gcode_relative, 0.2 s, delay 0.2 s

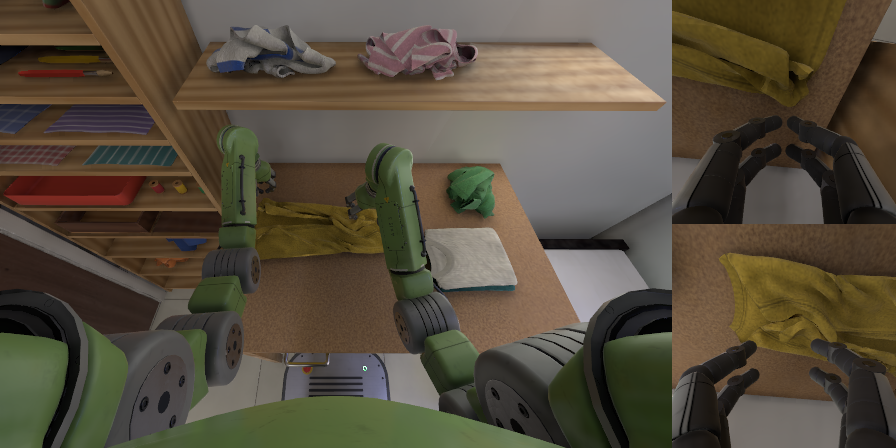R 529 -90 919, 29 6 -96, -19 98 0, 60, tips 18 -38 146, 18 38 147, -18 38 146, -18 -38 146. L 662 247 868, 30 3 -95, -12 99 0, 4, tips 18 10 146, 18 -10 146, -18 -10 146, -18 10 146. Base. Head 0 57. Camera 104 1 1500, 54 0 -84, 0 -100 0

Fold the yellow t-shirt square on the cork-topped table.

T1 G91 G1 X0.0 Y0.0 Z0.0 A0.0 B0.0 C0.0 S59.9
T2 G91 G1 X-1.2 Y1.2 Z-1.3 A0.0 B0.0 C0.0 S19.5
T2 M100 (thumb) 0.0 1.8 0.1
T2 M100 (index) 0.0 -3.4 0.1
T2 M100 (middle) 0.0 -2.1 0.1
T2 M100 (ring) 0.0 3.3 0.1
